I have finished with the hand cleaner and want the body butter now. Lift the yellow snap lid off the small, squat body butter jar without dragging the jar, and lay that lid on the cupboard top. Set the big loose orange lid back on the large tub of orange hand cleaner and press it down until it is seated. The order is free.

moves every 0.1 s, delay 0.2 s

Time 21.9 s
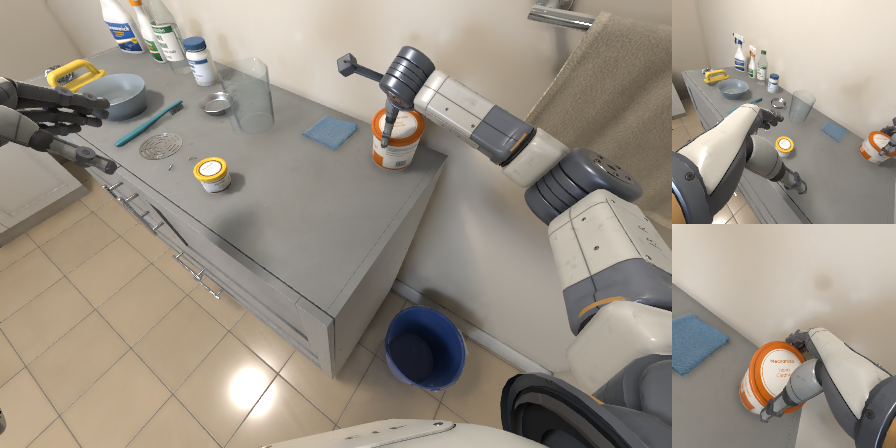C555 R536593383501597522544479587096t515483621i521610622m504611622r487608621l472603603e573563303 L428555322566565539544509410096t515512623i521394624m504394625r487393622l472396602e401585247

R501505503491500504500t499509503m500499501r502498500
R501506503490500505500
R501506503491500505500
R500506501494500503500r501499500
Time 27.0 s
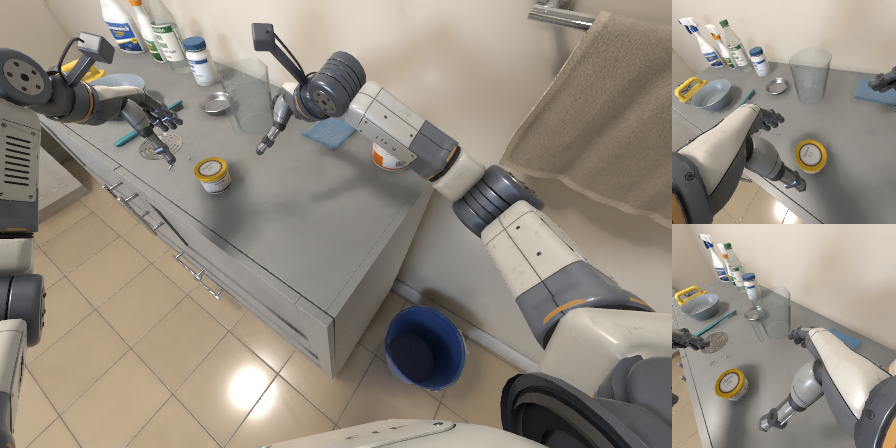C555 R464586365430571500504503600096t515476616i521618617m504619618r488619614l473613596e551575304 L425586359536593508521500402096t515509624i521397625m504398626r487397622l472398603e411575272

R474529497502495509500 L504510501500500501500
R482523499 L503507500
R491513500 L502504500
R497504500
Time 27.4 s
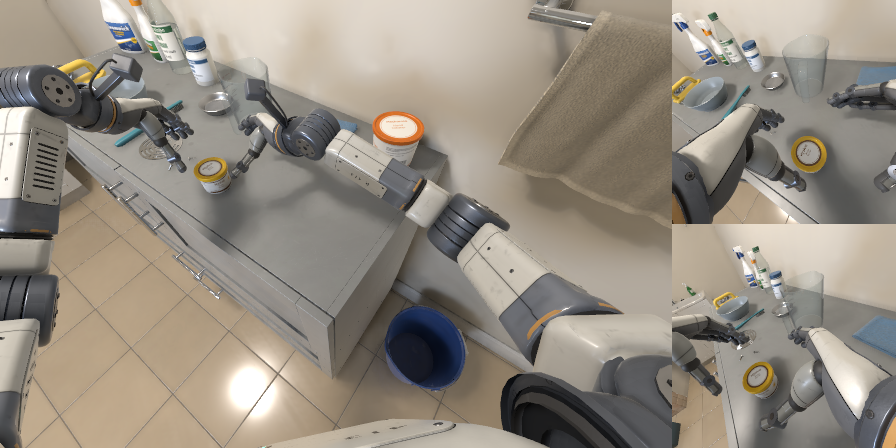C555 R449599362420560495494500600096t515476616i521618617m504619618r488619614l473613596e544582301 L427591360533594507520500402096t515509624i521397625m504398626r487397622l472398603e412576272

hold
hold
Ri500499500
Rt500502501i500498501m500499501r500498501
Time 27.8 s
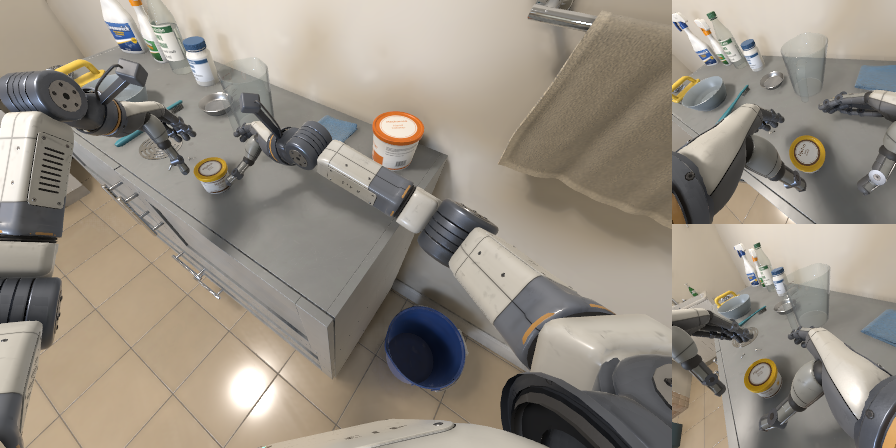C555 R448600362420560495494500600096t515476616i521618617m504619618r488619614l473613596e543582301 L427592360534594507520500402096t515509624i521397625m504398626r487397622l472398603e412577272

Rt500505504i501495504m501496503r499481503l500494504
Rt502508505i502491506m502492505r500439492l502462511
Rt502509506i502490506m502490506r502427464l505433492
Rt501508504m502492505r503449451l506438462
Rt499505502r502482462l507469456
